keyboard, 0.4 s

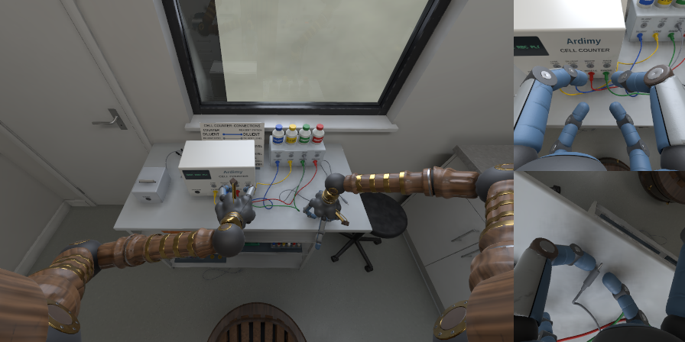R 297 910 457, 0 100 0, -97 0 24, 22, tips 0 -21 163, 146 0 158, 0 21 163, -146 0 157. L -70 672 428, 0 58 82, 71 -58 40, 56, tips 0 38 179, 37 0 179, 0 -38 178, -38 0 179. Base. Head 0 50. Camera 1746, 0 77 64, 100 0 0

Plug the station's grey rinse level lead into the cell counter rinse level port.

R> f2 s1 x1 thumb 0 3 0 middle 0 -3 -1
